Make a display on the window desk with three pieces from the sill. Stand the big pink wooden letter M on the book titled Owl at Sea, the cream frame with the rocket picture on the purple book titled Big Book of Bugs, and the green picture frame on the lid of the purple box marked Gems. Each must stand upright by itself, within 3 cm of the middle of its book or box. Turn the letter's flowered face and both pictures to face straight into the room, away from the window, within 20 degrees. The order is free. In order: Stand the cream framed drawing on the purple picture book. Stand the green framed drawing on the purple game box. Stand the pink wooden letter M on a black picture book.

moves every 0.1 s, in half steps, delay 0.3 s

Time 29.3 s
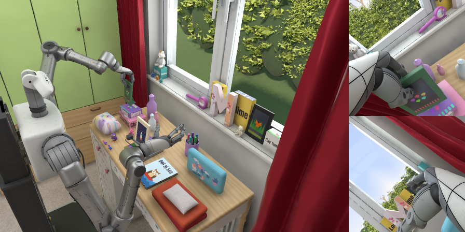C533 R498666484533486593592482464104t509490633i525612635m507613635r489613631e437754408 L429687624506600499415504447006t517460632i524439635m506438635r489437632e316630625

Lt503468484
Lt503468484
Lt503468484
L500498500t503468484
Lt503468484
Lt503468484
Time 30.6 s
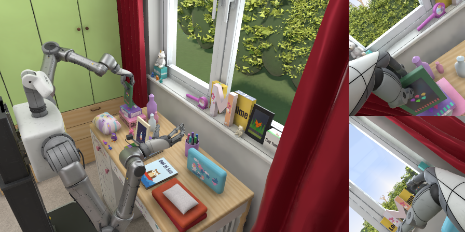C533 R498666483533486593592482464104t509490633i525612635m507613635r489613631e437754408 L429688624505600499415504447006t517460632i524439635m506438635r489436632e317630625

L498522498t503468484e512500502
L498516498t503468484
Lt503468484
L498500500t503468484
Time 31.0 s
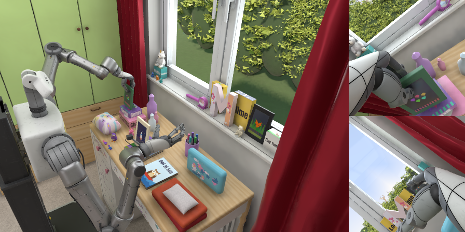C533 R498666484533486593592482464104t509490633i525612635m507613635r489613631e437754408 L430694624502600500418502442006t517460632i524439635m507438635r489436633e320631626

Lt503468484
Lt503468484
L498500498t502476490i497518492m499509496r500503499
Lt500491497i499506498m500503499r500501500
Lt500501500i501500500m500499500r500499500
Li501499500
Lm500499500r500499500
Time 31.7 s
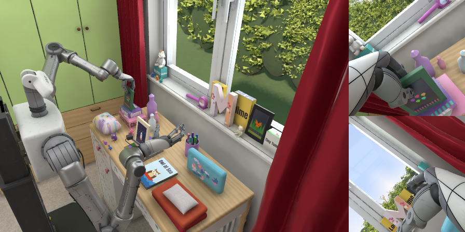C533 R498666483533486593592482464104t509490633i525612635m507613635r489613631e437754408 L430695624502600501418502442007t517461632i524438635m507437635r489436633e320631626

Lt500500499i500499500m500499500r500499500
Lt500502500i500497500m500497500r500497500
Lt499507501i500492500m500492500r500493499
Lt498512502i500489500m500490500r500488498
Lt498513502i500488500m500489500r500488499
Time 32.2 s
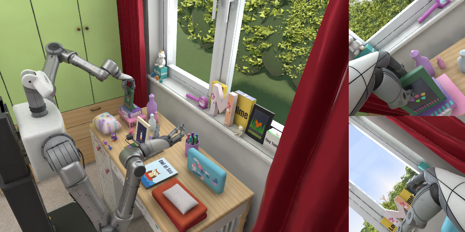C533 R498666483533486593592482464104t509490633i525612635m507613635r489613631e437754408 L430696624502600501418502442012t517463632i525436635m507435635r489434633e320631626

Lt498513501i500489500m500489500r500489499
Lt498512500i500489500m500489500r500490500
Lt498510500i500490500m500490500r500491500
Lt499506500r500494500
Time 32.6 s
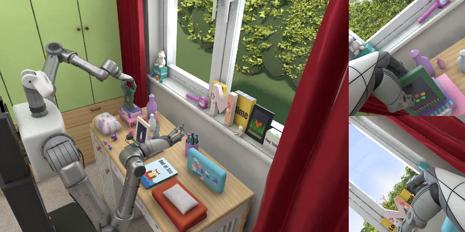C533 R498666483533486593592482464104t509490633i525612635m507613635r489613631e437754408 L430696624502600501418502442044t514480634i525420635m507419635r489419631e320631626

hold
hold
L498494500
L502472502
